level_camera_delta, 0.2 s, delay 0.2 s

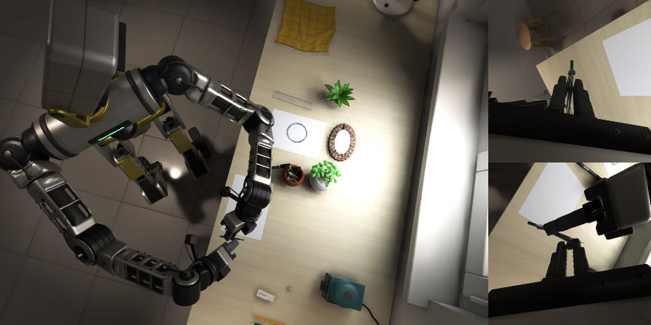R -38 859 -77, 46 81 37, 64 -59 49, 12. L -47 908 -50, -38 76 -53, 70 61 37, 13. Camera 1803, 0 98 19, 100 0 0

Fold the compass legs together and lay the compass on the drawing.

R500501500500500500511 L500499500500500500487
